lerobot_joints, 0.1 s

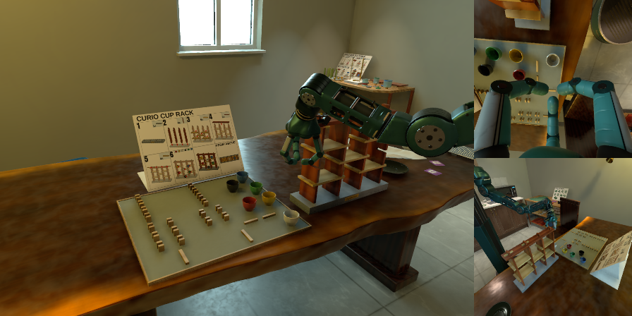R joints 21 55 56 -33 -84 -128, 625 -269 224, 3 -2 -100, -24 97 -3, 17, tips 0 -17 136, 14 8 136, -14 8 137. Torso joints 709. Base. Camera 643 608 605, 17 -90 -39, -98 -19 2
{"j1.pos": 20.5, "j2.pos": 54.7, "j3.pos": 55.5, "j4.pos": -32.7, "j5.pos": -83.8, "j6.pos": -128.2, "grip.pos": 11, "thumb_x.pos": 0.0, "thumb_y.pos": -17.0, "thumb_z.pos": 136.2, "index_x.pos": 14.3, "index_y.pos": 8.3, "index_z.pos": 136.5, "middle_x.pos": -14.3, "middle_y.pos": 8.2, "middle_z.pos": 136.5, "t1.pos": 709.4, "forward.pos": 0.0, "left.pos": 0.0, "turn_left.pos": 0.0}

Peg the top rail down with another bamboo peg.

{"j1.pos": 17.9, "j2.pos": 49.4, "j3.pos": 56.7, "j4.pos": -33.8, "j5.pos": -82.5, "j6.pos": -124.7, "grip.pos": 12, "thumb_x.pos": 0.0, "thumb_y.pos": -17.2, "thumb_z.pos": 136.4, "index_x.pos": 14.4, "index_y.pos": 8.3, "index_z.pos": 136.6, "middle_x.pos": -14.3, "middle_y.pos": 8.3, "middle_z.pos": 136.7, "t1.pos": 709.4, "forward.pos": 0.1, "left.pos": 0.0, "turn_left.pos": 0.0}
